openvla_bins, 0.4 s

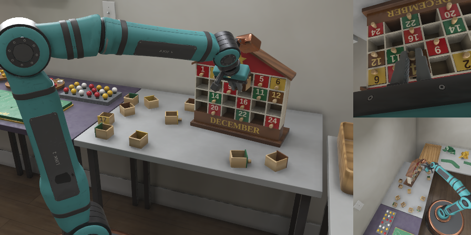R 211 -107 1233, 32 43 84, -87 -21 44, 13. Base. Camera 671, 1 -90 -43

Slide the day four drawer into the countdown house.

143 118 153 134 129 127 21 128 128 128
